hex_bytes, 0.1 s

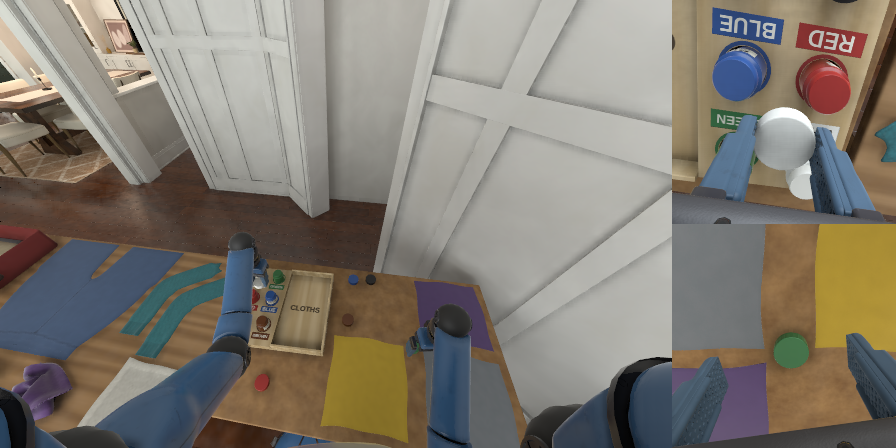R 275 757 214, 0 100 0, -100 0 -4, 94. L -295 766 456, 1 100 0, -99 1 14, 43. Base. Camera 875, 0 71 71, 100 0 0

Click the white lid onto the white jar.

80080080080080080000074A8677FD800800800A4F800800800
